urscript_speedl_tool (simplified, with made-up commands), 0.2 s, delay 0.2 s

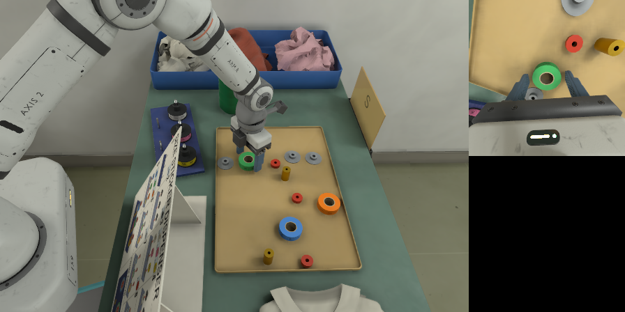R 47 694 608, 0 100 0, 58 0 -82, 69. Base. Camera 720, 1 75 66, 100 -1 0

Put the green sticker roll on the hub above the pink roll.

speedl(in_tool([0.000, 0.000, 0.000, 0.00, 0.00, 0.00]), a=5)
rq_move(111)
set_base([0.000, 0.000, 0.00])
